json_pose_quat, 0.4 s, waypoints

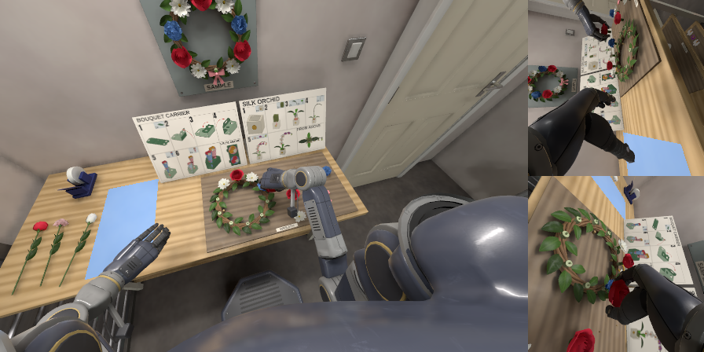R 445 -146 107, 33 -19 -93, 48 87 0, 28, tips 15 24 125, 23 68 126, 7 66 125, -10 41 62, -21 39 56. L 324 291 135, 64 24 -73, -44 89 -9, 96, tips 15 12 123, 21 -106 124, 4 -106 125, -13 -107 122, -28 -104 102. Base. Head -15 55. Camera 101 -18 709, 55 -15 -82, -26 -97 0
{"right": {"position": [0.445, -0.146, 0.107], "rotation": [0.185, 0.245, 0.950, -0.050], "gripper": 0.028, "thumb": [0.015, 0.024, 0.125], "index": [0.023, 0.068, 0.126], "middle": [0.007, 0.066, 0.125], "ring": [-0.010, 0.041, 0.062], "little": [-0.021, 0.039, 0.056]}, "left": {"position": [0.324, 0.291, 0.135], "rotation": [0.367, -0.228, 0.901, 0.041], "gripper": 0.096, "thumb": [0.015, 0.012, 0.123], "index": [0.021, -0.106, 0.124], "middle": [0.004, -0.106, 0.125], "ring": [-0.013, -0.107, 0.122], "little": [-0.028, -0.104, 0.102]}, "base": [0.000, 0.000, 0.000], "head": [-0.263, 0.960]}

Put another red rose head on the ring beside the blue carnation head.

{"right": {"position": [0.429, -0.122, 0.081], "rotation": [0.187, 0.211, 0.959, -0.041], "gripper": 0.026, "thumb": [0.016, 0.025, 0.124], "index": [0.023, 0.066, 0.125], "ring": [-0.010, 0.041, 0.064], "little": [-0.021, 0.040, 0.057]}}
